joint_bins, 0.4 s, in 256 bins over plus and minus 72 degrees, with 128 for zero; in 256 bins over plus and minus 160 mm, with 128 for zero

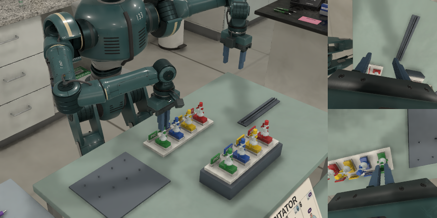R joints 80 23 -80 102 -98 97 66, 423 -45 98, 0 0 -100, 20 -98 0, 12. L joints 125 81 -111 124 -78 98 -36, 340 344 187, 0 -1 -100, 98 19 0, 60. Torso joints 421. Base. Camera 1382 -754 946, -67 50 -55, 59 81 1

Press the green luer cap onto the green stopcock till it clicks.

127 128 127 127 127 127 127 14 128 128 128 128 128 128 128 140 128 128 128 128
